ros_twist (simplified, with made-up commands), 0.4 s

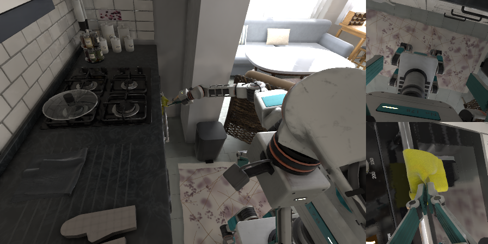R 508 -920 725, 72 -34 -60, -64 0 -77, 2. L 419 -13 1151, 0 0 -100, 0 -100 0, 144. Camera 601 115 1529, -14 -71 -69, -99 14 6

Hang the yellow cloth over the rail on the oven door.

right_twist: {linear: {x: 0.006, y: 0.000, z: -0.010}, angular: {x: 0.00, y: 0.00, z: 0.00}}
right_gripper: {position: 0.000}
left_twist: {linear: {x: 0.000, y: 0.000, z: 0.000}, angular: {x: 0.00, y: 0.00, z: 0.00}}
left_gripper: {position: 0.144}
